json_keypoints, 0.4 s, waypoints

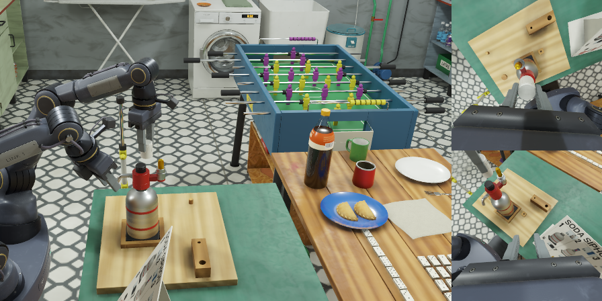R 405 -211 365, 37 34 -87, 68 -74 0, 30. L 495 29 350, 1 -1 -100, -51 -86 0, 34. Base. Camera 499 -1351 1041, 15 88 -46, 99 -14 5
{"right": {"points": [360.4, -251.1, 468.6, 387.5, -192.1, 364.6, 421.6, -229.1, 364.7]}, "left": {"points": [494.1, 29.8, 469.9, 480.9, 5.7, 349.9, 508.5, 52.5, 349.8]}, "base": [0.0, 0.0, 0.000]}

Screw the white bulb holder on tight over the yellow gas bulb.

{"right": {"points": [360.4, -250.7, 539.2, 387.5, -191.7, 435.2, 421.6, -228.7, 435.2]}, "left": {"points": [494.2, 29.7, 469.2, 489.6, 20.3, 349.2, 499.9, 37.8, 349.2]}}
